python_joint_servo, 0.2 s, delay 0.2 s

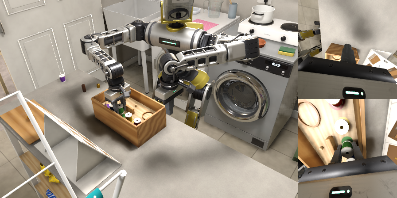R joints 93 23 -92 89 92 -89 -12, 466 -64 102, 0 0 -100, 98 -21 0, 31. L joints 121 39 -114 92 114 -86 -55, 473 197 202, 0 0 -100, 98 -20 0, 0. Torso joints 390. Base. Camera 1171 576 852, -67 -45 -59, -53 85 -5
right.servo_j([1.617, 0.397, -1.610, 1.556, 1.613, -1.553, -0.204])
right.gripper.move(0.031)
left.servo_j([2.115, 0.679, -1.994, 1.604, 1.981, -1.498, -0.954])
left.gripper.move(0.000)
torso.move(0.390)
base.move(0.000, 0.000, 0.000)

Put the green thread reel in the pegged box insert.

right.servo_j([1.608, 0.397, -1.614, 1.557, 1.604, -1.545, -0.204])
right.gripper.move(0.025)
